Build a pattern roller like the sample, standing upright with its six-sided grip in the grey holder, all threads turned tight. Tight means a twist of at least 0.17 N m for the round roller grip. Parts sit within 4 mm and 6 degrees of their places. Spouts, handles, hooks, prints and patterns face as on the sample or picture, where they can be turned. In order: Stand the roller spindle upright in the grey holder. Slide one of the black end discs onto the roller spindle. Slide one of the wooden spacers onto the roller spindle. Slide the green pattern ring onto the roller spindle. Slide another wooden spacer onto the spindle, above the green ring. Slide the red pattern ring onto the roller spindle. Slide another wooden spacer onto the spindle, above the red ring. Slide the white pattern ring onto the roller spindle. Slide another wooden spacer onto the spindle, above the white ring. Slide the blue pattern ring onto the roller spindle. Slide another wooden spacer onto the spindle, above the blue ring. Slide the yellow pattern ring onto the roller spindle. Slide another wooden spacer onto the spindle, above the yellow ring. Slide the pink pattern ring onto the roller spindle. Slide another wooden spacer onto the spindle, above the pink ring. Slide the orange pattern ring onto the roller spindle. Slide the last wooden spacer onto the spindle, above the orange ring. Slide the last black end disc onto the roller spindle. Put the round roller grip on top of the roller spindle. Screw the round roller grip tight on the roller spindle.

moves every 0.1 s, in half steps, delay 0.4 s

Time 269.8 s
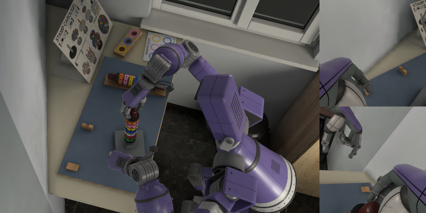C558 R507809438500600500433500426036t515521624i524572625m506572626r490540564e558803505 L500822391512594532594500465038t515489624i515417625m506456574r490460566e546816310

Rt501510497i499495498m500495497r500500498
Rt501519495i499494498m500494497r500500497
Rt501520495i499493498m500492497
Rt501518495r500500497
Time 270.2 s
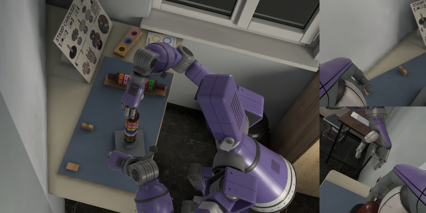C558 R507809437500600500461500408028t515524625i524567626m506567626r490540566e555805502 L500822391512594532594500465038t515489624i515417625m506456574r490460566e546816310

R500500500500502500500i499492498r500500497
R500500500500512500500
R500500500500526500500r500500497
R500500500500544500500
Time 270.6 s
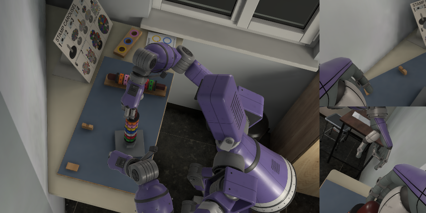C558 R507809437500600500461500408026t515526624i524567625m506568625r490540563e555805502 L500822391512594532594500465038t515489624i515417625m506456574r490460566e546816310

R500500500500558500500e524476520
R500500500500566500500m499491497r500501498
R500500500500568500500
R500500500500568500500
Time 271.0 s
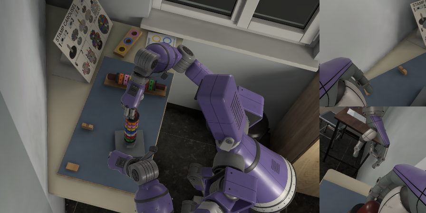C558 R507809437500600500445500416026t515527624i524567625m507568625r490540559e557804504 L500822391512594532594500465038t515489624i515417625m506456574r490460566e546816310

R500500500500568500500r500501499
R500500500500566500500
R500500500500568500500e507460477
R500500498500568500500
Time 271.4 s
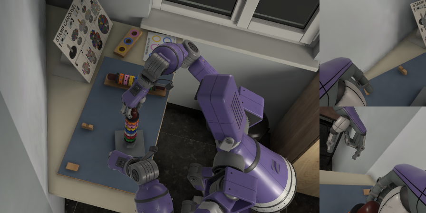C558 R507809437500600500416500445026t515527624i524567625m506568625r490541557e561798506 L500822391512594532594500465038t515489624i515417625m506456574r490460566e546816310

R500500498500568500500
R500500500500568500500
R500500500500564500500
R500500500500550500500
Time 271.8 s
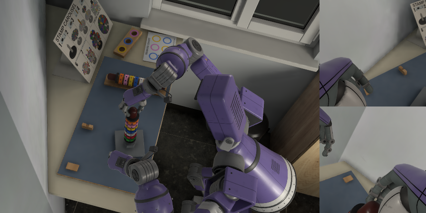C558 R507809438500600500401500489026t515527624i524567625m506568625r490542556e562790502 L500822391512594532594500465038t515489624i515417625m506456574r490460566e546816310

R500500500500534500500e500480471
R500500500500524500500
R500500500500522500500
R500500500500522500500
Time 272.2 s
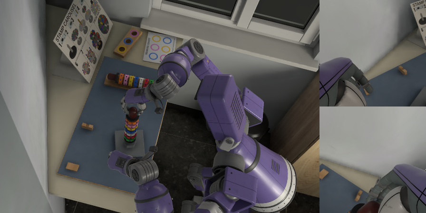C558 R507809437500600500406500535026t515527624i524567625m506568625r490542556e561785493 L500822391512594532594500465038t515489624i515417625m506456574r490460566e546816310

R500500500500522500500t502513497i499494499m500493498r500501500
R500500500500524500500t501504499i500498499m500498499r500501500
R500500500500524498500t500499500i500501500m500501500r500499500
R500500498500506498500t500499500i500501500m500501500r500499500
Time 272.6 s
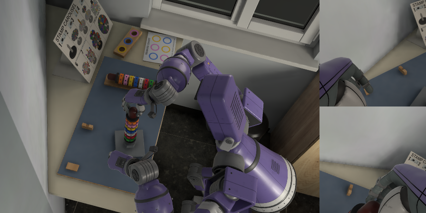C558 R507809437500600500414500551026t515527624i524567625m506568625r490542556e561783489 L500822391512594532594500465038t515489624i515417625m506456574r490460566e546816310

R500500500500478500500t500499500i500502500m500502500
R500502502500438500500t500498500i500503500m500502500
R502502502500404500500t500497500i500503500m500503500e514534577
R500500500500384500500
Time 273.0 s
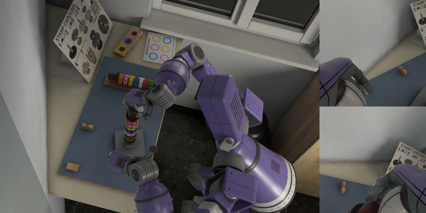C558 R507809437500600500424500564029t515525624i524568625m506569625r490542556e560782486 L500822391512594532594500465038t515489624i515417625m506456574r490460566e546816310

R500498500498382500500r500499504
R500500500498380500500r500499505e500564557
R500500502498380502500i499500500r500498506
R500500502498380502500r500499506
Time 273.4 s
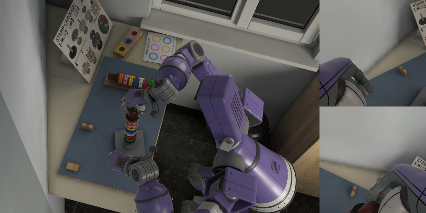C558 R507810437500600500402500521034t515522624i524572625m506572626r490542556e562788499 L500822391512594532594500465038t515489624i515417625m506456574r490460566e546816310

R498500500498386500500t500503500i499497500m500497500r500500505
R498500500500416500500t500505500i500491500m500491500
R500500498500448500500t500505500i500495500m500495500r500500501
R500500500500490500500t500500499i500495500
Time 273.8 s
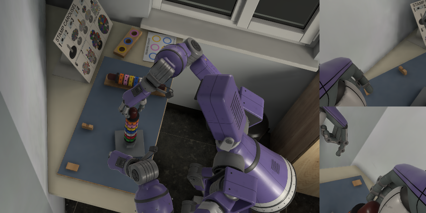C558 R507809437500600500419500441036t515522624i524572625m506573626r490540562e560801506 L500822391512594532594500465038t515489624i515417625m506456574r490460566e546816310

R500500500500518500500t500506499i500499500m500498499e512490511
R500500502500544500500t501512497i499496499m500495498r500500498
R500500500500558500500t502519496i499493498m500492497r500500497
R500500500500568500500t502518495m500491496r500500497
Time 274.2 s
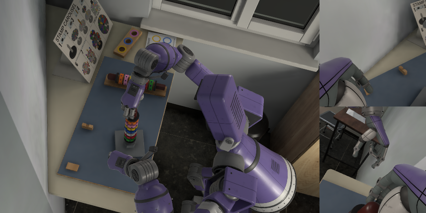C558 R507809437500600500459500409029t515523625i524567626m506568626r490540566e555805503 L500822391512594532594500465038t515489624i515417625m506456574r490460566e546816310

R500500500500568500500t502518495i499492497m500490496r500500497
R500500500500566500500r500500497
R500500500500566500500r500500497
R500500500500568500500r500500497e512458484
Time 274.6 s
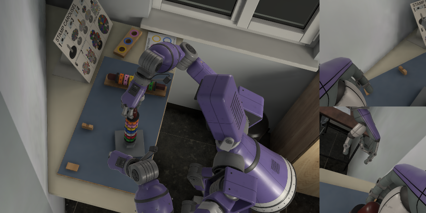C558 R507810437500600500432500427027t515525624i524566626m506568626r490540564e560801506 L500822391512594532594500465038t515489624i515417625m506456574r490460566e546816310

R500500500500566500500
R500500500500552500500t506517496r500501497
R500500500500498500500 L500500500
Rt509518496
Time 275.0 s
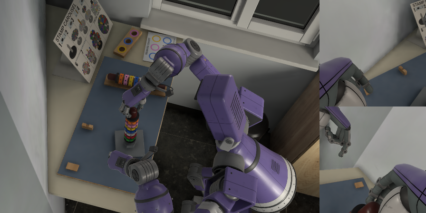C558 R507810437500600499406500466026t513526624i524566625m507568625r490540560e562794505 L500822391512594532594500465038t515489624i515417625m506456574r490460566e546816310

Rr500501499
hold
hold
Ri498492498r500501499
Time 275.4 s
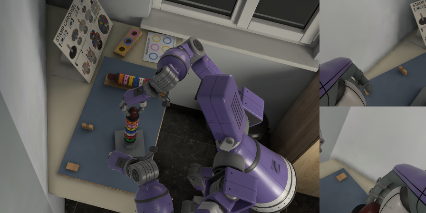C558 R507810437500600500401500483026t512525624i524565625m507568625r490541557e562793504 L500822391512594532594500465038t515489624i515417625m506456574r490460566e546816309

R500500502500500500500t506516496i498493498m499491497
R500500500500490500500t503507499i499497500m500496499
R500500500500478500500t500499500i501500500m501500500r500499501
R500500500500470500500i500501500m500501500
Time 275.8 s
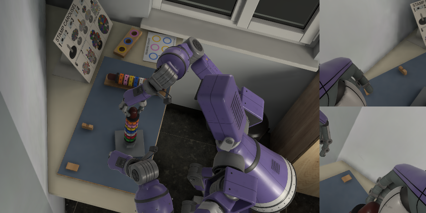C558 R507810437500600500402500482026t514526624i524566625m507568625r490542556e562793504 L500822391512594532594500465038t515489624i515417625m506456574r490460566e546816310

R500500502500466500500t499499500i500501500m500502500
R500500500500474500500t499498500i500502500m500502500
Rt499497500i500503500m500503500
hold
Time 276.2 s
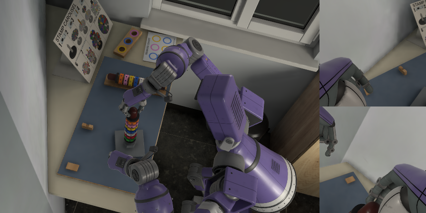C558 R507810437500600500405500469029t514524624i524567625m507569626r490542556e562795505 L500822391512594532594500465038t515489624i515417625m506456574r490460566e546816310

Rt501503500i499499500m499498500r500499507
Rt501509500i500492500m500491500r500498510
Rt501513500i500488500m500487500r500499508
Rt501506499i500498500m500498499
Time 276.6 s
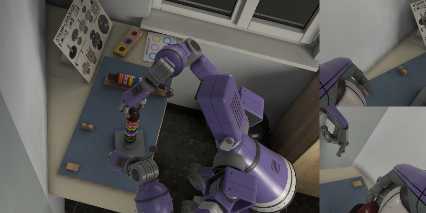C558 R507810437500600500409500458035t514521624i524570625m507572626r490542557e561797506 L500822391512594532594500465038t515489624i515417625m506456574r490460566e546816310

Rt502520494i498495497m499494496r500501498
Rt504533487i497489495m499489493r500500497
Rt504535485i497484494m499484492r500500497
Rt504534486i498480494m499481492r500500497
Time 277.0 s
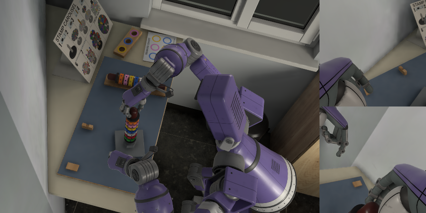C558 R507809437500600500409500458028t514524626i525565626m507567627r490540566e561796506 L500822391512594532594500465038t515489624i515417625m506456574r490460566e546816310

Rr500500497
Rr500500497
Rr500501497
R500500500
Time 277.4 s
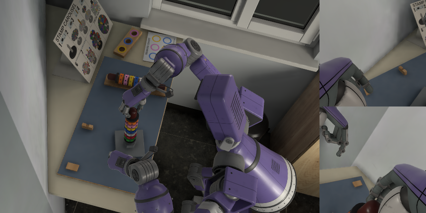C558 R507810437500600500409500458025t515528624i524568625m505568625r490540562e561797506 L500822391512594532594500465038t515489624i515417625m506456574r490460566e546816310

Rr500501498
hold
Rm501483493r500501498
hold
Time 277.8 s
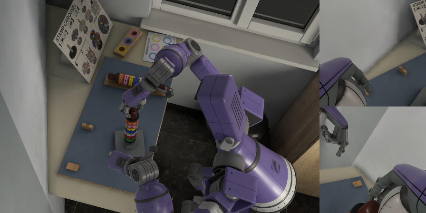C558 R507810437500600500409500459025t515527624i525567625m505568625r490542558e561797506 L500822391512594532594500465038t515489624i515417625m506456574r490460566e546816310

R500500500500506500500
R500500500500514500500e506488499
R500500500500520500500
R500500500500522500500
R500500500500522500500
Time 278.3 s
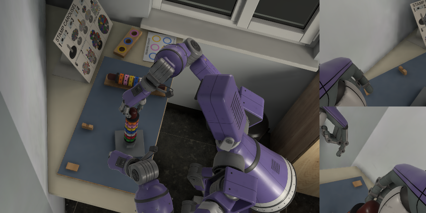C558 R507810437500600500408500460025t515527624i525566625m507568625r490542556e561796506 L500822391512594532594500465038t515489624i515417625m506456574r490460566e546816310

R500500500500522500500
R500500500500522500500
R500500500500524500500
R500500500500522500500t509534486i495483494r500501500
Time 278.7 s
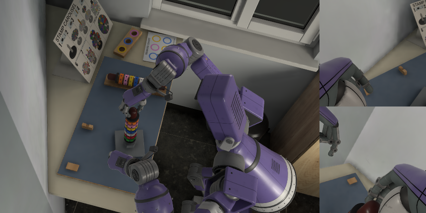C558 R507810438500600499403500474025t513527624i526566625m507568625r490542556e562794505 L500822391512594532594500465038t515489624i515417625m506456574r490460566e546816309

R500500500500522500500
R500500500500518500500t512534486m498481492
R500500500502514500500
R500500500500498500500t515534486m498480492
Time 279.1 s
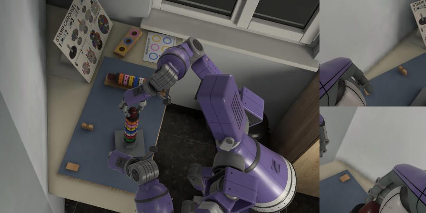C558 R507810437500600499401500489024t509528624i525565625m507569625r490543556e562792503 L500822391512594532594500465038t515489624i515417625m506456574r490460566e546816309

Rt517535486
hold
hold
Rt517535485
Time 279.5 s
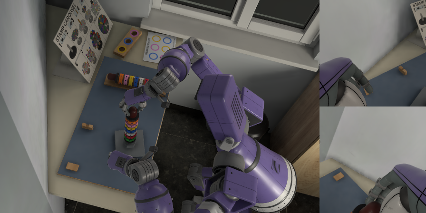C558 R507810437499600499400499496024t507528624i524565625m507569625r490543556e562791502 L500822391512594532594500465038t515489624i515417625m506456574r490460566e546816309

Rt515529489i497487495m499484494
R500498502502490498500t506511497i499495498m500494498
R500496502502478498500t500499500i500501500m500501500
R499496504502476500500i500501500
R500496502500482500500t499499500i500502500m500502500
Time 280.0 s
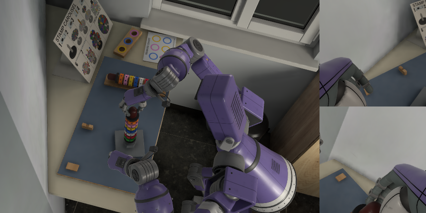C558 R507810437500600499400500494024t508528624i524565625m506569625r490543556e562791502 L500822391512594532594500465038t515489624i515417625m506456574r490460566e546816309

R502486500500490500500t500499500i500502500m500502500
R502472498t501495500i500505500m500505500r500499501
R503458503t504490500i500510500m500509500r500498505
R506450509t505489500i499512500m500511499r500499505
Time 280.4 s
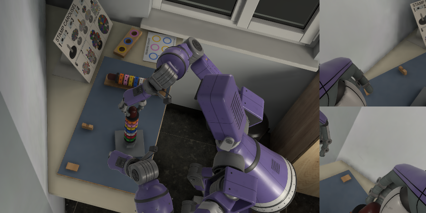C558 R507809438500600500402500479030t508525624i524567625m506571626r490543556e562793504 L500822392512594532594500465038t515489624i515417625m506456574r490460566e546816309

R520460529t505493500i499508500m500506499r500499505
R536476553m500501500r500499505e535494538
R546490571t502499500i500501500r500499504e545506557
R550494574r500499503e547512557
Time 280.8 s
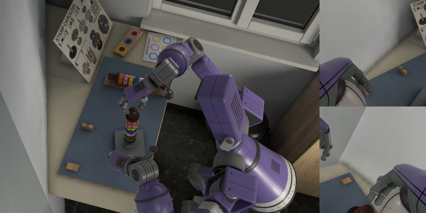C558 R508802438500600500403500477047t511516624i524577625m506580626r490542560e563790502 L500822391512594532594500465038t515489624i515417625m506456574r490460566e546816309

R539498557e537514545
R525498538
R514498519
hold
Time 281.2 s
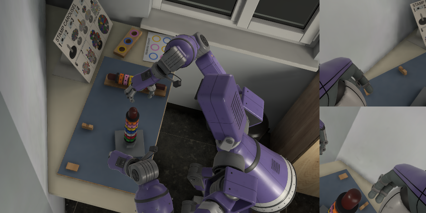C558 R516798451500600500403500477053t515513624i523580625m506581626r490541565e571791512 L500822392512594532594500465038t515489624i515417625m506456574r490460566e546816309

hold
hold
hold
hold
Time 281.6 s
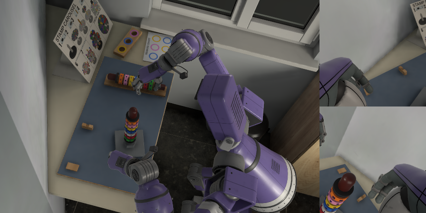C558 R520798456500600500403500477053t515513624i524580625m506581626r490540566e574792516 L500822391512594532594500465038t515489624i515417625m506456574r490460566e546816309

hold
hold
hold
hold
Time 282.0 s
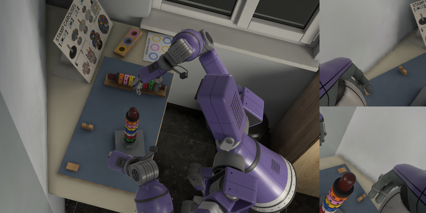C558 R520798456500600500403500477053t515513624i524580625m506581626r490540566e574792516 L500822391512594532594500465038t515489624i515417625m506456574r490460566e546816309

hold
hold
hold
hold
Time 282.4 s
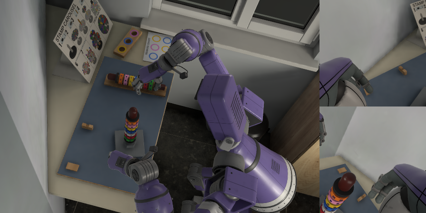C558 R520798456500600500403500477053t515513624i524580625m506581626r490540566e574792516 L500822391512594532594500465038t515489624i515417625m506456574r490460566e546816309

done
